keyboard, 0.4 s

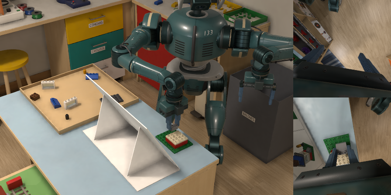R 104 1022 1333, 0 100 0, 82 0 57, 31. L 445 948 1403, 0 100 0, 98 0 -18, 110. Base. Camera 1079, 0 55 83, 100 0 0

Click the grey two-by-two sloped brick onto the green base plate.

R> f19 x30
